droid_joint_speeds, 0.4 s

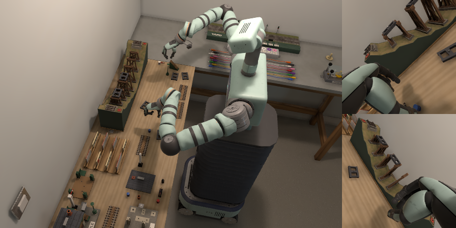R joints 60 91 -48 132 92 -72 69, 430 -260 232, 0 1 -100, 97 25 0, 10, tips 13 28 105, 18 51 105, 4 51 105. L joints 66 45 -69 121 72 -111 126, 451 88 110, 0 0 -100, -100 -7 0, 39, tips 13 -4 105, 13 -74 106, 5 -37 62. Torso joints 295. Base. Camera 248 1134 1394, 6 -64 -76, -98 -18 7

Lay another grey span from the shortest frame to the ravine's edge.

[-0.01, 0.00, 0.00, -0.01, 0.00, 0.01, -0.01, 0.87, 0.000, 0.000, 0.000, 0.000, 0.000, 0.000, 0.000, 0.000, 0.000, -0.34, 0.14, -0.18, 0.29, -0.36, -0.03, 0.24, 0.62, 0.000, -0.010, 0.000, 0.000, 0.011, 0.000, 0.000, 0.000, 0.000, 0.000, 0.000, 0.000, 0.000]
